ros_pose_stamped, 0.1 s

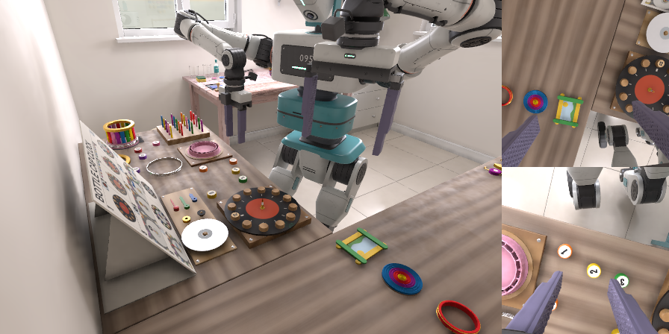R 334 -148 135, 0 -1 -100, 23 97 -1, 63. L 520 301 317, 0 0 -100, 8 -100 0, 128. Base. Camera 1020 494 537, -67 -56 -49, -64 77 1
right_pose: {position: {x: 0.3338, y: -0.1478, z: 0.1349}, orientation: {x: -0.114, y: -0.993, z: 0.004, w: 0.001}}
right_gripper: {position: 0.0629}
left_pose: {position: {x: 0.5201, y: 0.3010, z: 0.3165}, orientation: {x: 0.999, y: 0.040, z: -0.002, w: 0.001}}
left_gripper: {position: 0.1280}
base: {forward: 0.0000, left: 0.0000, turn_left: 0.000}

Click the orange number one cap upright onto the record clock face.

right_pose: {position: {x: 0.3217, y: -0.1651, z: 0.0808}, orientation: {x: -0.149, y: -0.989, z: 0.000, w: 0.000}}
right_gripper: {position: 0.0489}
left_pose: {position: {x: 0.5201, y: 0.3005, z: 0.3164}, orientation: {x: 0.999, y: 0.040, z: 0.000, w: 0.000}}
base: {forward: -0.0001, left: 0.0000, turn_left: 0.000}
